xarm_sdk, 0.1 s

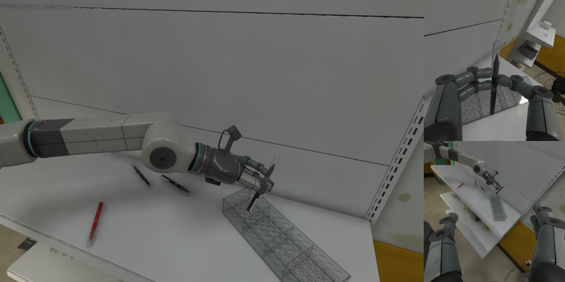R 471 -59 369, 14 93 -35, 95 -2 32, 126, tips 0 -75 146, 12 74 147, -12 74 147. L 603 404 169, 86 -25 -43, -18 -96 21, 5, tips 0 12 129, 12 -10 130, -12 -10 130. Camera 335 80 523, 33 78 -53, 92 -39 0
right.set_servo_cartesian([470.5, -58.7, 368.7, 137.4, -61.8, 127.8])
right.set_gripper_position(850)
right.move_thumb(0.0, -74.9, 145.6)
right.move_index(11.5, 73.6, 146.7)
right.move_middle(-11.5, 73.6, 146.7)
left.set_servo_cartesian([602.9, 403.9, 168.7, 154.3, -61.2, 12.4])
left.set_gripper_position(31)
left.move_thumb(0.0, 11.9, 129.1)
left.move_index(11.5, -9.9, 130.2)
left.move_middle(-11.5, -9.9, 130.1)

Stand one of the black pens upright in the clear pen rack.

left.set_servo_cartesian([614.7, 361.2, 173.0, 152.4, -72.0, 8.4])
left.set_gripper_position(0)
left.move_thumb(0.0, 3.2, 124.2)
left.move_index(11.5, -2.1, 125.6)
left.move_middle(-11.5, -2.6, 126.3)
